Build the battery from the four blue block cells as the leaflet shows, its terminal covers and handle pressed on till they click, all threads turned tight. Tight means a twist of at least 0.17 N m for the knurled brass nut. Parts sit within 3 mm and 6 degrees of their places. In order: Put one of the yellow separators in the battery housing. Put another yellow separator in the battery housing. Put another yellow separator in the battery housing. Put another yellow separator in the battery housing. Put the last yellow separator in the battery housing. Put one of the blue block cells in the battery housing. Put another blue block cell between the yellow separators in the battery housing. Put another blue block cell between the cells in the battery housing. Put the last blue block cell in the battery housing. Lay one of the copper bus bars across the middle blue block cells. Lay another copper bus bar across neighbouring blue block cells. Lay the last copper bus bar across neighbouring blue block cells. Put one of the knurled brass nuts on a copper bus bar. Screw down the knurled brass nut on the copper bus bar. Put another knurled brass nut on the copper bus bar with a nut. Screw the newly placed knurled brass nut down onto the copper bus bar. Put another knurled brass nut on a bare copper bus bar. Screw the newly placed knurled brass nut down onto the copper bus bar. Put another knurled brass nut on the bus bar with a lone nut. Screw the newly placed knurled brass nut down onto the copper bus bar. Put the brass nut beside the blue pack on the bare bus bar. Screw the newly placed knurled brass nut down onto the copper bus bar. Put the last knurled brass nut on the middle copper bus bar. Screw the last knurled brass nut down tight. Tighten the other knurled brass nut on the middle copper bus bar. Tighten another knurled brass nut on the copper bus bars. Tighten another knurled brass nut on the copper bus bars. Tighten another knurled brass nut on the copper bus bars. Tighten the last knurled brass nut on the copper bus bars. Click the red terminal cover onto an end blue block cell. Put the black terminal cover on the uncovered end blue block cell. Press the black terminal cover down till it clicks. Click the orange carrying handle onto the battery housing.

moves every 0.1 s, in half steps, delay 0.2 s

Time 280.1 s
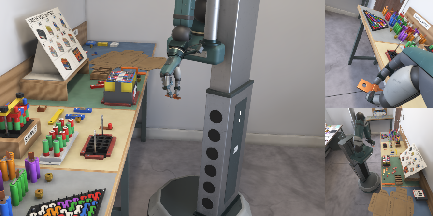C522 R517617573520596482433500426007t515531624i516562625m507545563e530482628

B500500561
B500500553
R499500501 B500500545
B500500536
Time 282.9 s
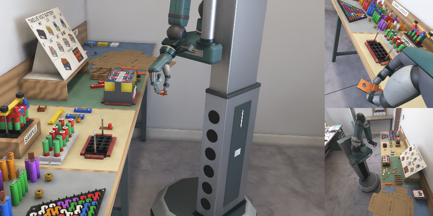C522 R503617584515596477418499443007t515531624i516562625m507545563e529482633

B500500413
R501500501 B500500415
B500500416
B500500419
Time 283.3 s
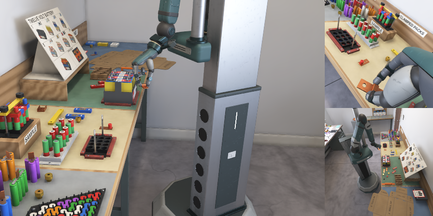C522 R484617606508596474405499468007t516531624i516562625m507545563e523482644

B500500422
B500500426
B500500431
B500500437
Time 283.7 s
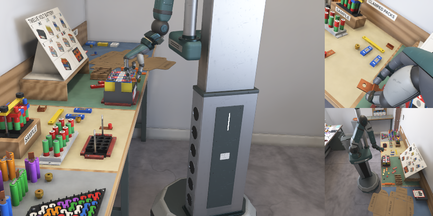C522 R473617627502596473400499491007t516531624i516562625m507545563e520482655

B500500442
R500500500 B500500448
B500500455
B500500463
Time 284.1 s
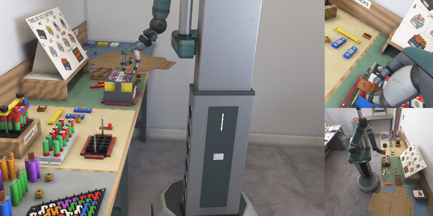C522 R468617645497596473400499509007t516531624i516562625m507545563e520482664

R501498499 B500500471
B500500478
B500500485
R499500499
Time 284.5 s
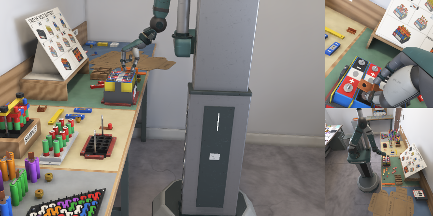C522 R467617654494596473402499519007t516531624i516562625m507545563e520482670

hold
hold
hold
hold
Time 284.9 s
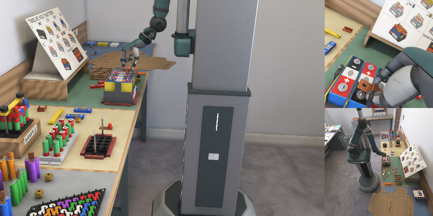C522 R467617657494596473402499521007t516531624i516562625m507545563e520482671

R503512503507492501500
R504522504514484499500
R504518504511486500500
hold
hold
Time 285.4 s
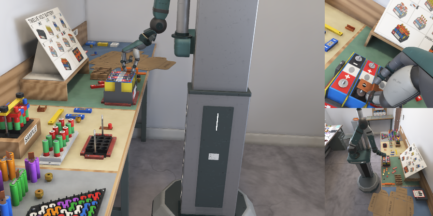C522 R467619657495597478401498515007t516531624i516562625m507545563e518484671

hold
R500502500
R500506500
R500510500
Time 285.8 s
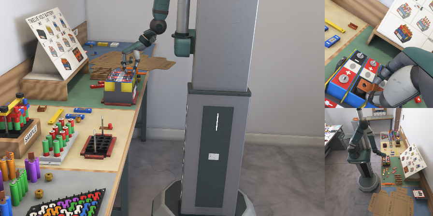C522 R468620657495598480401498513007t516531624i516562625m507545563e518484671

R500512500
R501512501
R501510501
hold
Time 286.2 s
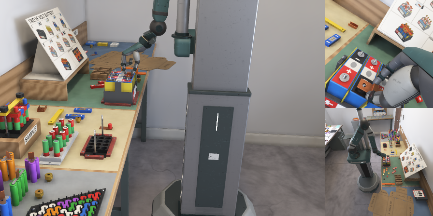C522 R468622657495598480401498513007t516531624i516562625m507545563e516486670

R500502500
hold
hold
hold
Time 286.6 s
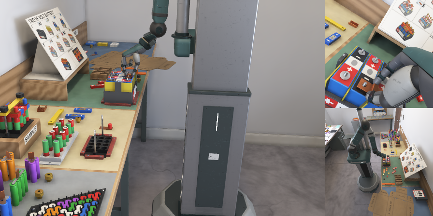C522 R468624658495598480401498513007t516531624i516562625m507545563e514487670

hold
R501500501
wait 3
Rt501503499i500496499
Rt501500500i500499500
Rt500498500i500502500
Rt500496500i500504500
Rt500494500i500506500m500500502
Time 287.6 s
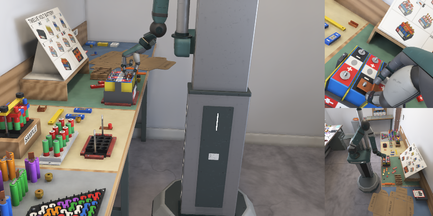C522 R468624658495598480401498513008t516530624i516562625m507545563e514487670

Ri500506500m500499505
Rt499498500i499503500m499500506
Rm499500506
Rm500500502
